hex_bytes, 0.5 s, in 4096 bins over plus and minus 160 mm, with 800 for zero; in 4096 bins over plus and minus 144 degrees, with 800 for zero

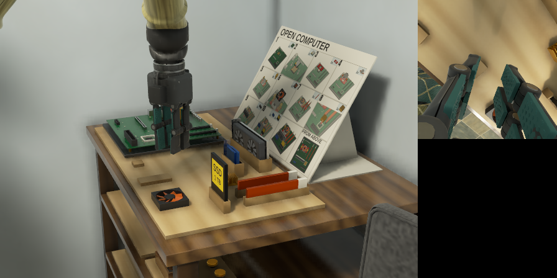R -83 444 1195, 0 100 1, 80 0 -60, 29. Camera 544, 0 35 94, 100 1 0

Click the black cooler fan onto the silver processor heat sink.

497A5387F7FD7FB594BC9
